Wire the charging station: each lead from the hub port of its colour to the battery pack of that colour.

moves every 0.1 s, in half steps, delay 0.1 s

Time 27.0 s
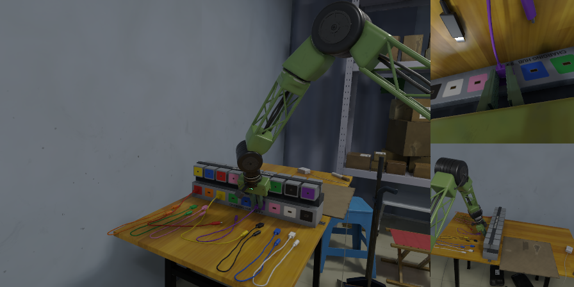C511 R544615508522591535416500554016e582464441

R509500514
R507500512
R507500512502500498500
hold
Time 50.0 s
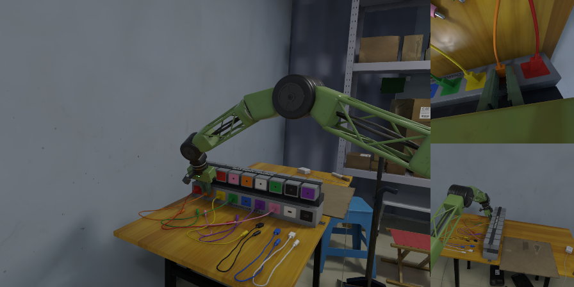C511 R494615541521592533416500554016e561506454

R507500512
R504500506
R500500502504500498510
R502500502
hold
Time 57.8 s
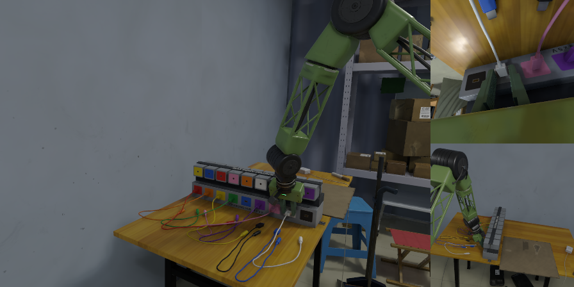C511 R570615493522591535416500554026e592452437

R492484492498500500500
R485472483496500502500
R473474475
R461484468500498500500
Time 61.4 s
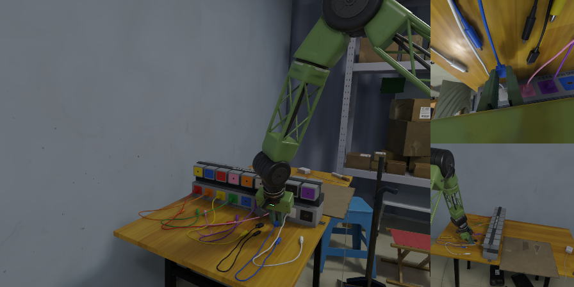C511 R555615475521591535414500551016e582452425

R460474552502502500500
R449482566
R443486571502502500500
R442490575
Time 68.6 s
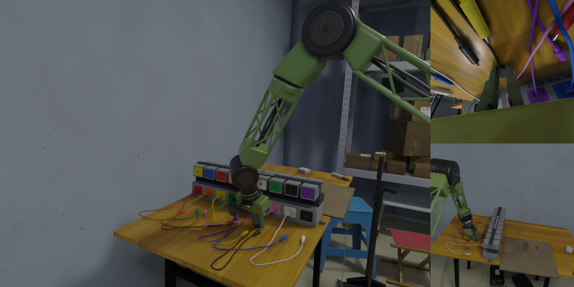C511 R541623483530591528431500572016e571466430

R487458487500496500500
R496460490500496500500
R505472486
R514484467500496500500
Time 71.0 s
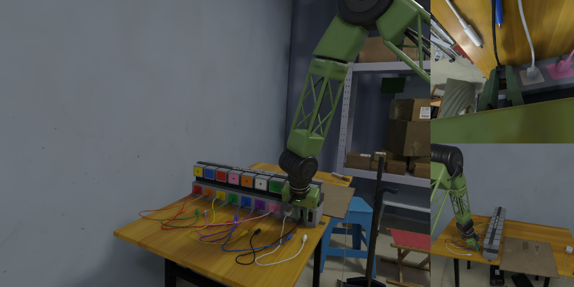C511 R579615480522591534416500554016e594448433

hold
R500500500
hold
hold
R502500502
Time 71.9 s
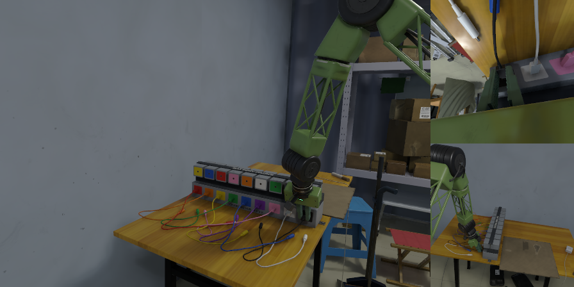C511 R581615483522591535416500554016e595448435

R511500517
R511500517
R509500516
R507500512
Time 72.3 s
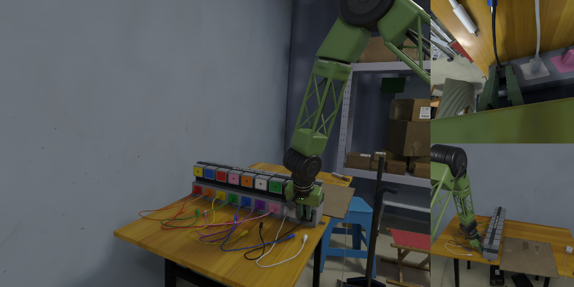C511 R582615484521592534416499554016e597448436

hold
hold
R504500504
R500500500502500496510
hold
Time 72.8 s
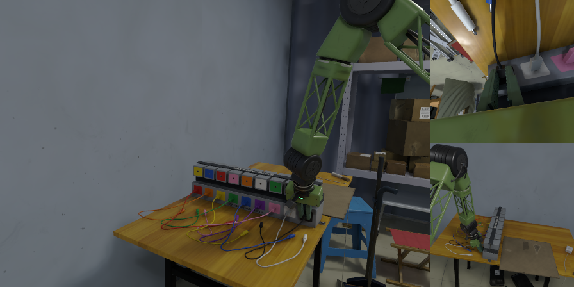C511 R582615484521592534416500554016e597448436

hold
hold
R498496498
R494484490500500502500
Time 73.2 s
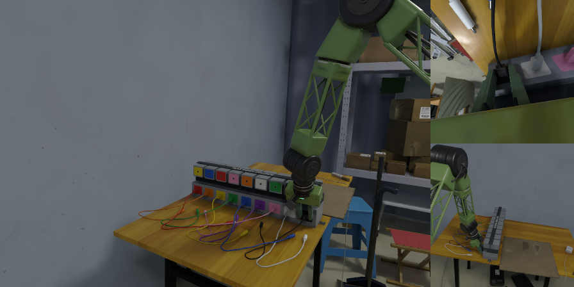C511 R583615485523591535416500554026e596448436

R491472478498500504494
R488474461492496506500
R486484449486492507500
R485496439479490511500
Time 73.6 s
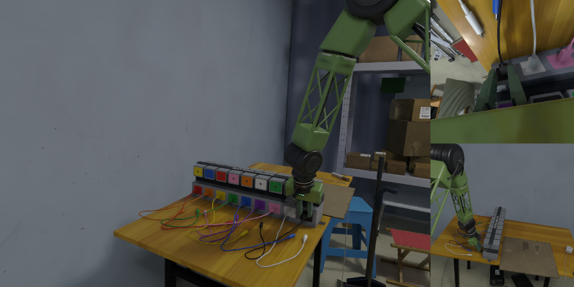C511 R580610478519593531415500552020e599442430

R483508435475488513500
R483518443475488513500
R486526455477488511500
R491532472484492507500
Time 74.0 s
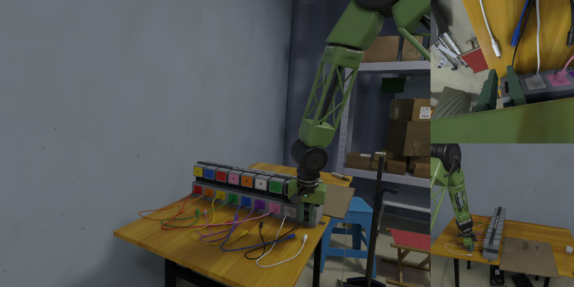C511 R577612465508598516410500544020e600441429

R497532486490496506500
R498520494
hold
hold
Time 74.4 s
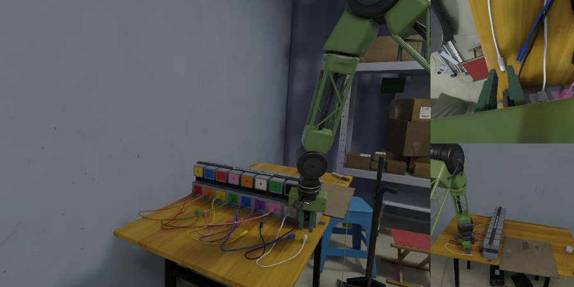C511 R576617462505599510409500542020e598444432

hold
R500516500498502500500
R500530500
R500534500500502500500
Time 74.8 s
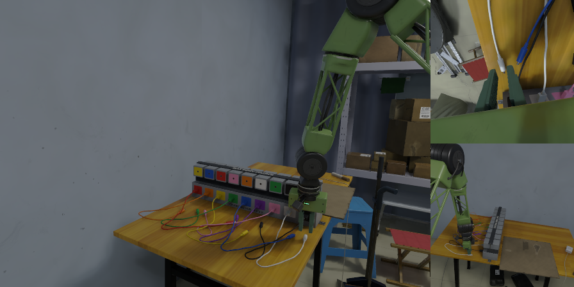C511 R576620462505599510409500542020e597447434

R502526498
R500518500
R500510502
hold
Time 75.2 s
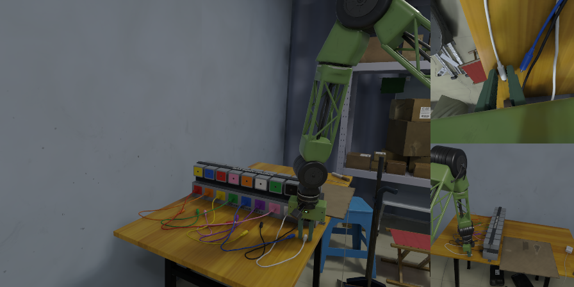C511 R576625462505599510410500543020e594450436

hold
hold
R500500500500500500480
hold
hold
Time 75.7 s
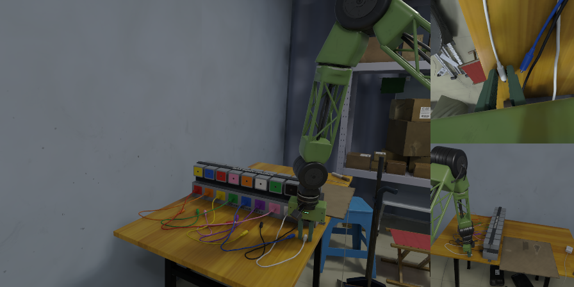C511 R576625462505599510410500543017e594450436

R500502500
hold
hold
hold
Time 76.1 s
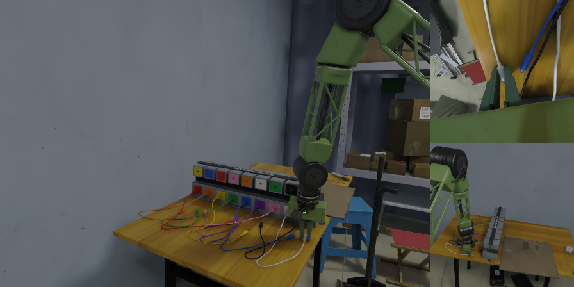C511 R576625462505599510410500543010e594450436

hold
R500478500
R498456502
R490444510500502500500
R477448521500504500500
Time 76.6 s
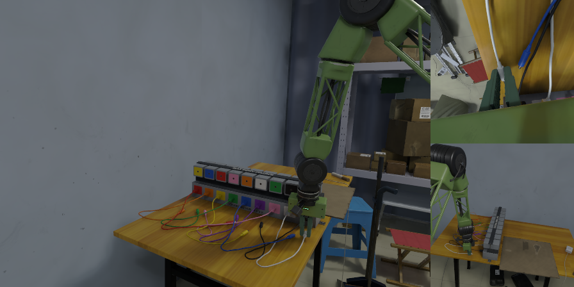C511 R575619463505599510410500543010e598445432

R462452538500506500500
R447460554500506500500
R435466563500506500500
R431464567500506500500
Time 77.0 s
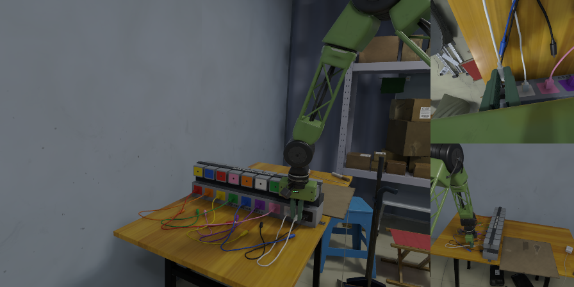C511 R566609472505599509412500547010e600443431

R431464569500506500500
R431468569500506502500
R431466567500506502500
R433466567
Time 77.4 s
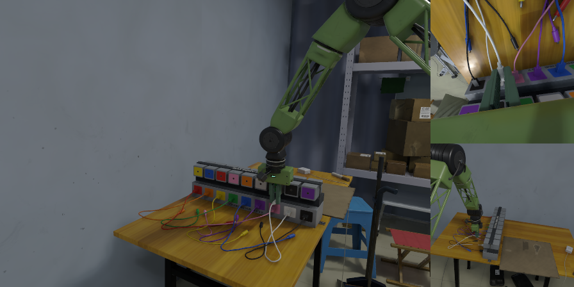C511 R551601488505600508414500551010e598446435

R447474562502504500500
R467482557502504500500
R488488547
R502496534500502500500
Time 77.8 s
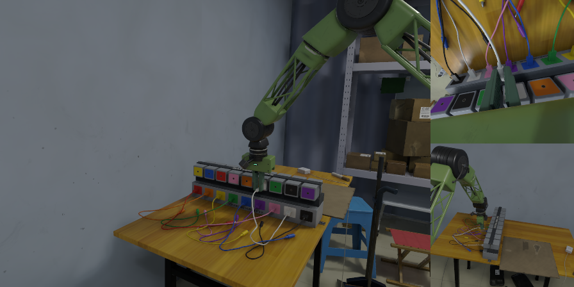C511 R541595501506599508416500554010e596451439

R505500518
hold
hold
hold
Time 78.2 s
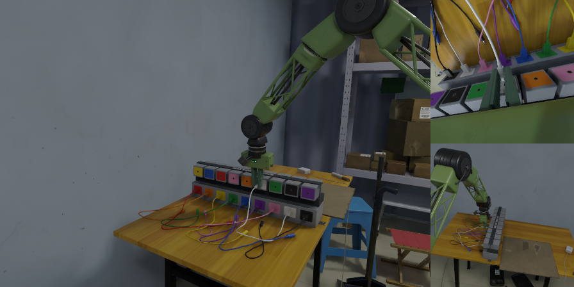C511 R542595504506599508416500554010e596451440

hold
hold
R502502504
R506502508
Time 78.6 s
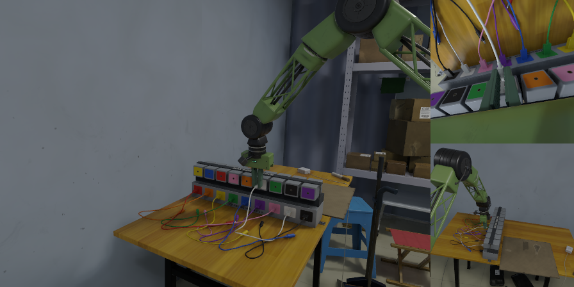C511 R542595504506599508416500554010e596452441

R508500510
R508498510
R509500514
R511502519
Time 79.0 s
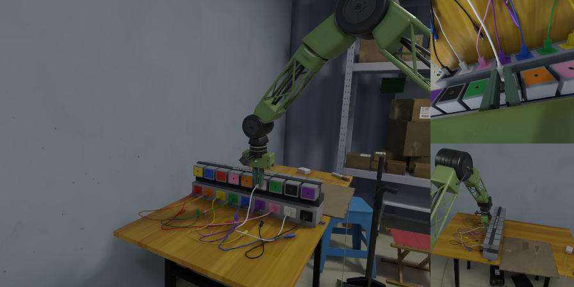C511 R543595507506599508416500554010e597452442

R511502517
R509502516502500500500
R507502514
hold
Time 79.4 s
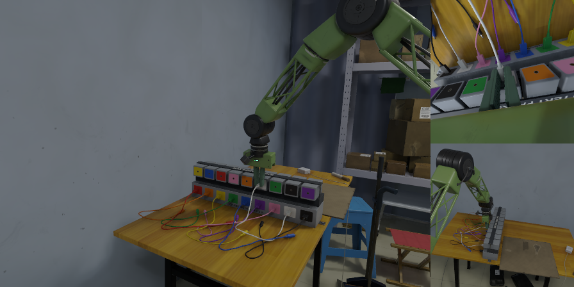C511 R544595508505600508416500554010e598452443

hold
R502502504
R500500500502500500510
R500500500
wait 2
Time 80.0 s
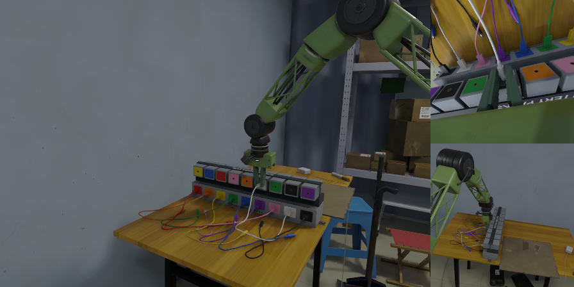C511 R544595508505600508416500554021e598452443

R498498498
R490482490
R481468481498498500500
R467476478498492500500
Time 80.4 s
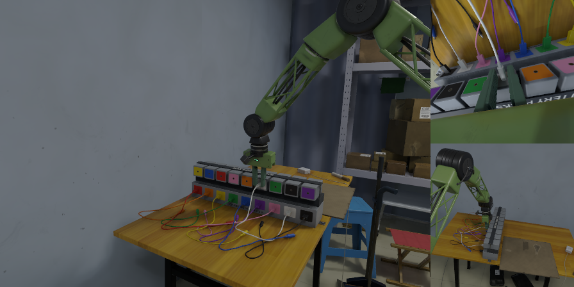C511 R543593506505600508416500554020e598450440

R453498486500486500500
R434520497500478500500
R418538506500468500500
R409550510502464500500
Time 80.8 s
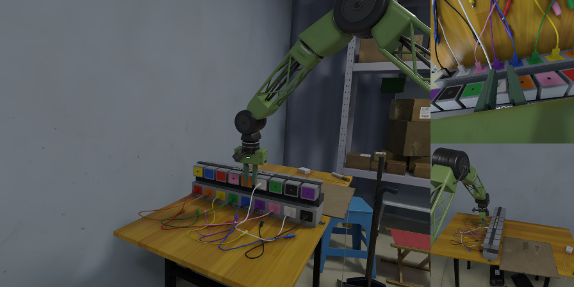C511 R531593504504600508409500542020e589456440

R409548512502464500500
R409546512502464500500
R409550512500464502500
R413548512500464502500
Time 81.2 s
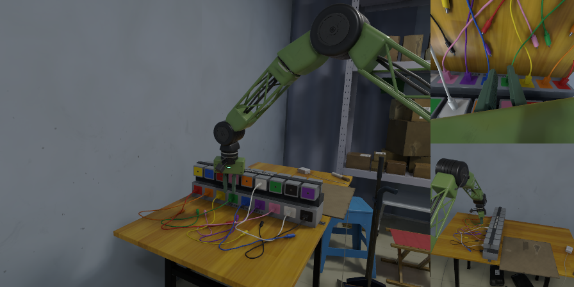C511 R510604507502599510401501515020e576471443

R417546512502466502500
R432540509502472500500
R452530506500480500500
R476526503500488502500
